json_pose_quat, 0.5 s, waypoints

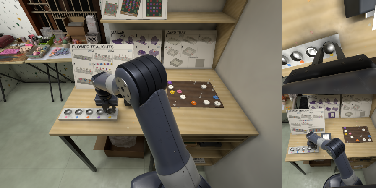R 489 275 41, 1 -1 -100, -11 -99 1, 39. Base. Head -6 45. Camera 22 146 632, 70 -7 -71, -10 -99 0
{"arm": {"position": [0.489, 0.275, 0.041], "rotation": [0.003, 0.999, -0.054, 0.003], "gripper": 0.039}, "base": [0.000, 0.000, 0.000], "head": [-0.104, 0.787]}

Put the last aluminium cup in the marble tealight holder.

{"arm": {"position": [0.489, 0.275, 0.036], "gripper": 0.054}}
